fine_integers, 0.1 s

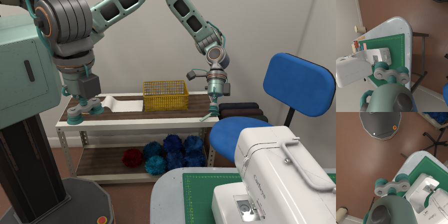R 486 31 1083, 0 0 -100, 0 100 0, 40. L 556 427 925, 40 -60 -69, -19 68 -70, 40. Camera 888 -170 1367, -55 62 -55, 75 67 0
48576,3114,108297,-10,31408,23,4000,55580,42721,92456,-4808,25917,-10311,4000

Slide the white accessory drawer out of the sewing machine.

48581,3139,108287,-11,31418,14,4000,58298,41672,89330,-5515,24353,-11810,4000
